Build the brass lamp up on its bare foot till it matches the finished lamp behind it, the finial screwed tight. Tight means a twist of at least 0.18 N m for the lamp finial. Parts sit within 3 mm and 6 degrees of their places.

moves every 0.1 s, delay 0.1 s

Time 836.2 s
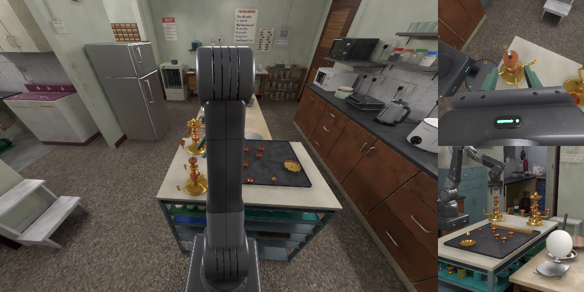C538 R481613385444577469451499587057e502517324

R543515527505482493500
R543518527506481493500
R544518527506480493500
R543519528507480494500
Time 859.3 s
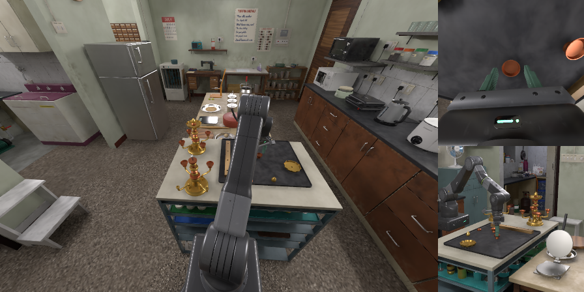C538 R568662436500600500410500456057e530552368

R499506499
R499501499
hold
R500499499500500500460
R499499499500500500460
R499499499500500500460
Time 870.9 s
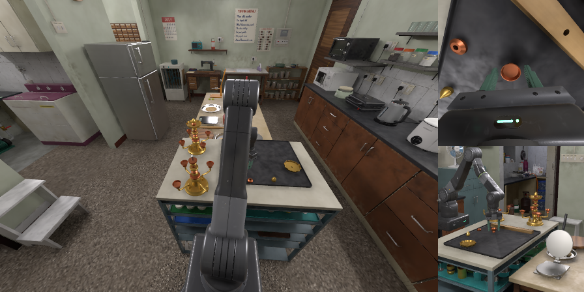C538 R542665414500600500441500581057e516538358

R500499499500500500460
hold
hold
R499499500500500500462
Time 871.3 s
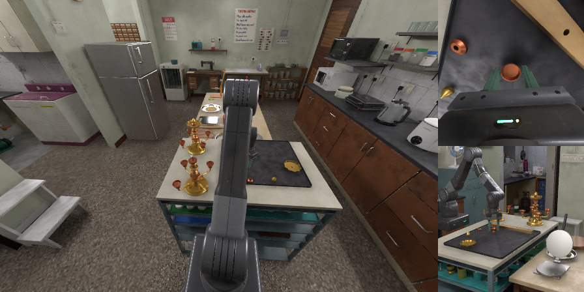C538 R542665414500600500441500581038e516538358

hold
R500499499
hold
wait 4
R499482499
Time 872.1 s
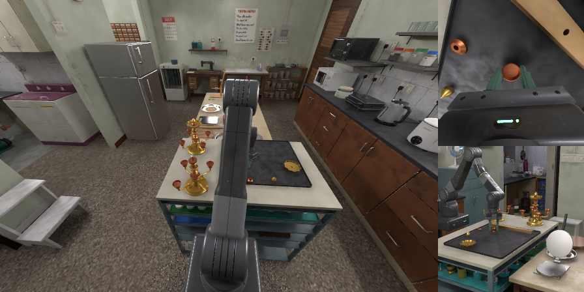C538 R542665414500600500441500581038e516538358

R499464498
R494453494
R488453488500500500500
R477464477
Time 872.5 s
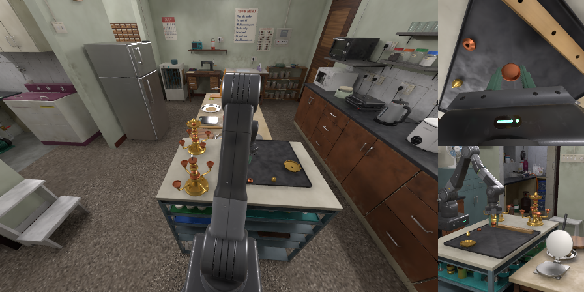C538 R541653413500600500441500581038e514531350

R468477467
R462486463
R461489462
R461491461
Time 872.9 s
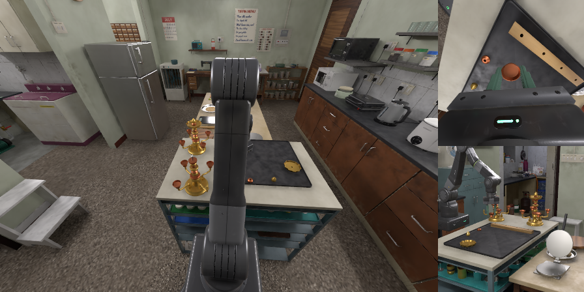C538 R529641401501600501441500581038e507521335

R462491461
R462491461
R461491461
R461491462
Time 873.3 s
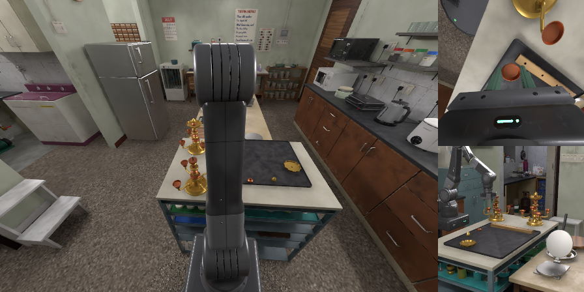C538 R512637385501600500441500581038e501515318

R462491462
R462491462
R464492464
R471494472
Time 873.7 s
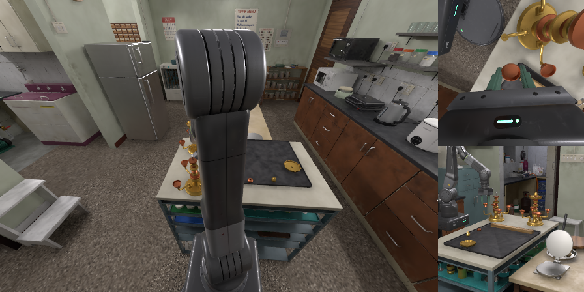C538 R495633369501600501441500581038e499511302

R480495481
R490497490
hold
hold
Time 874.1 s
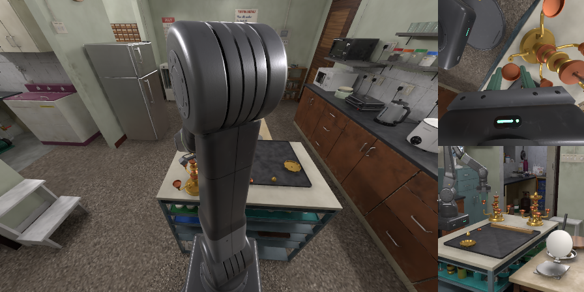C538 R486631360501600500441500581038e501510293

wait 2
R500500500
hold
R500500501
hold
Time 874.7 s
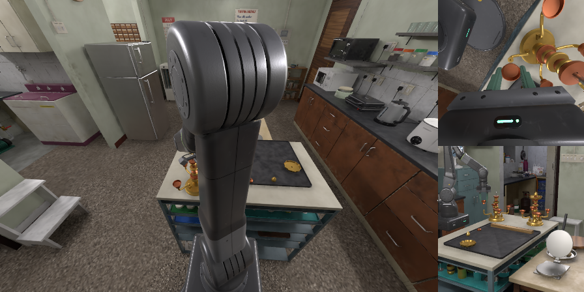C538 R486632360500600500441500581038e501510294

hold
hold
R501512499501500501500
R502523498502500503500
R502524499
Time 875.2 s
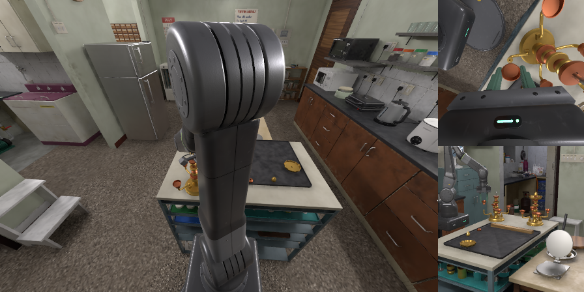C538 R486633360500600501441499581038e500510295

R501519499501500501500
R500515499
R500511500
R500509500
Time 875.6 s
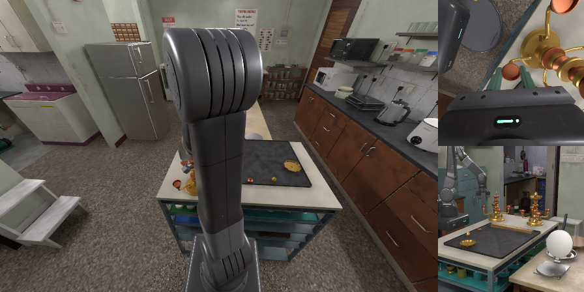C538 R486643360497600502442497581038e497511302

R499507500
hold
hold
hold
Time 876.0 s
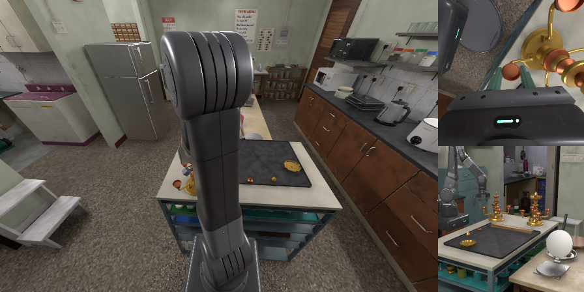C538 R486645360498600502442497581038e495512305

R500501501500500500515
hold
hold
hold
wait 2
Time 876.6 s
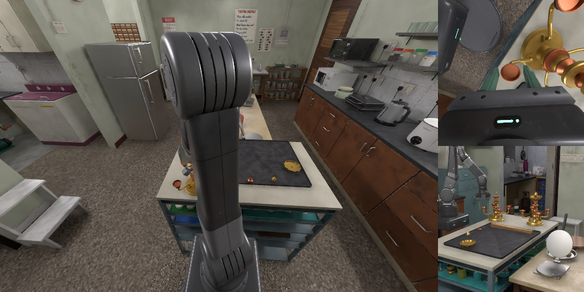C538 R486646360498600502442497581053e495512305

R502490500
R506474500499500499500
R518470504498500499504
R535480512498501499500
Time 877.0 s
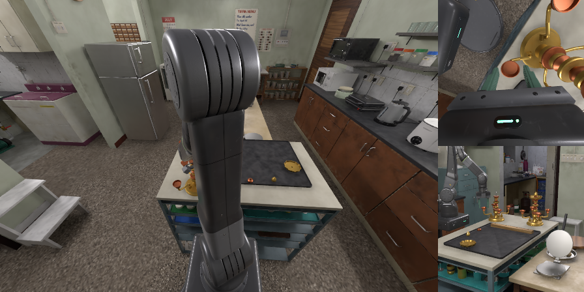C538 R487641360498600502442498581053e498511300

R546493519499502499509
R550503521
R552507521500501499505
R552509521500502499500
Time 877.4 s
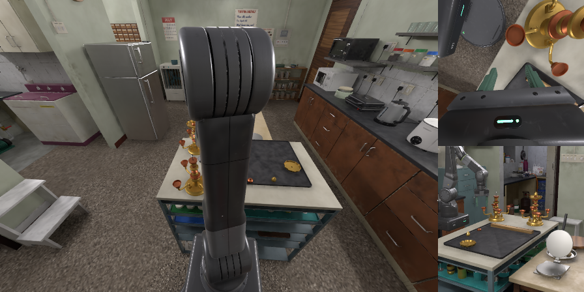C538 R505636367499600500443499582062e501511302

R552509521500502499506
R552508521500502499500
R552508521500502499504
R552509521
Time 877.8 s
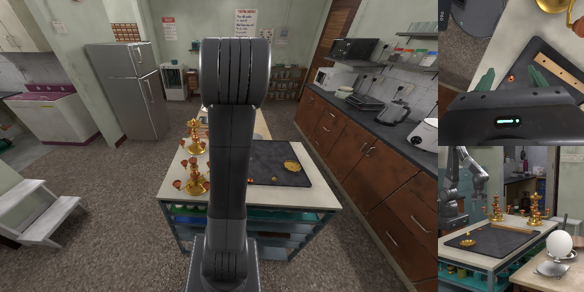C538 R527639376499600500445500584073e507514316

R552509521501501499506
R552508521501502499500
R552508521500502499505
R551509521
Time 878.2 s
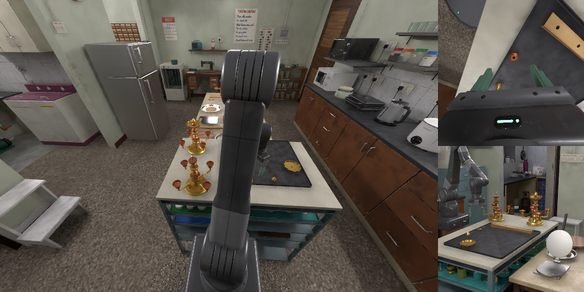C538 R549643385499600500447499585083e516519328

R551509520500501499505
R551508520501502499500
R550507520501502499505
R550507520500502499500
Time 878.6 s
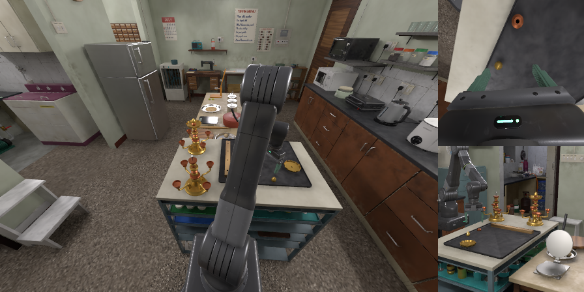C538 R572647394499600500449500586093e529527339

R550508520500502499505
R550508520
R550507520501501499507
R549507520501502499500
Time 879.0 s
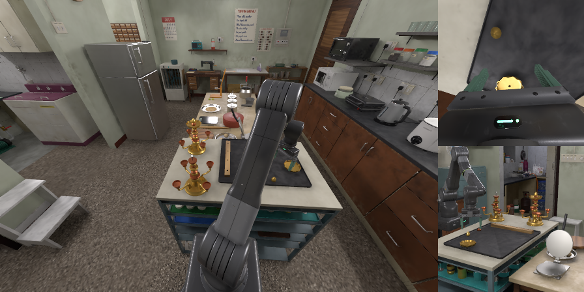C538 R594650403500600500451500587103e542538348

R542506517
R531504513500501500500
R519502507
hold
